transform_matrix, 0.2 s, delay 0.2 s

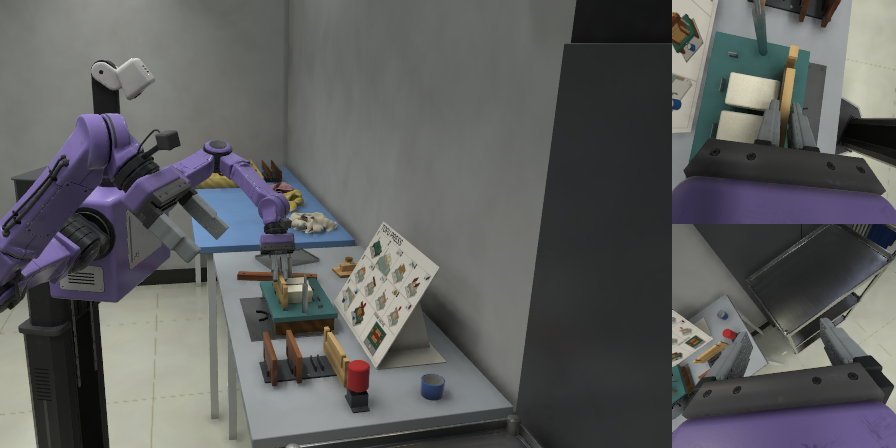R 471 -559 1246, 74 -5 -67, -10 -99 -4, 94. L 438 187 903, 21 -54 -82, -93 -36 0, 16. Base. Camera 759 -1408 1526, -10 96 -27, 99 11 3
right matrix: 0.662 -0.100 0.743 0.471 -0.097 -0.994 -0.048 -0.559 0.744 -0.041 -0.667 1.246; gripper: 0.094
left matrix: 0.297 -0.932 0.206 0.438 -0.761 -0.361 -0.539 0.187 0.577 0.004 -0.817 0.903; gripper: 0.016
base: 0.000 0.000 0.000

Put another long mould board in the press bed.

right matrix: 0.661 -0.101 0.743 0.471 -0.098 -0.994 -0.048 -0.559 0.744 -0.041 -0.667 1.245
left matrix: 0.297 -0.932 0.205 0.438 -0.761 -0.361 -0.539 0.187 0.577 0.004 -0.817 0.910; gripper: 0.026
